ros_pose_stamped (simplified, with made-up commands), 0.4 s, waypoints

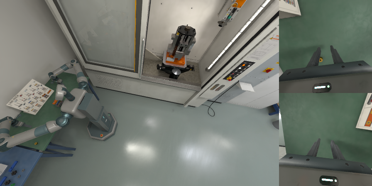R 581 -317 78, 0 0 -100, 100 -1 0, 46. L 653 337 67, -1 -1 -100, -100 0 1, 42. Base. Camera -731 395 1460, 5 -52 -85, -98 -18 5
right_pose: {position: {x: 0.5806, y: -0.3170, z: 0.0780}, orientation: {x: -0.712, y: -0.702, z: 0.001, w: 0.001}}
right_gripper: {position: 0.0463}
left_pose: {position: {x: 0.6530, y: 0.3368, z: 0.0669}, orientation: {x: 0.706, y: -0.709, z: 0.000, w: 0.007}}
left_gripper: {position: 0.0425}
base: {forward: 0.0000, left: 0.0000, turn_left: 0.000}

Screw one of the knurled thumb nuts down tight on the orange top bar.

right_pose: {position: {x: 0.5806, y: -0.3168, z: 0.0781}, orientation: {x: -0.712, y: -0.702, z: 0.001, w: 0.002}}
left_pose: {position: {x: 0.6962, y: 0.4238, z: 0.0455}, orientation: {x: 0.706, y: -0.708, z: 0.000, w: 0.002}}
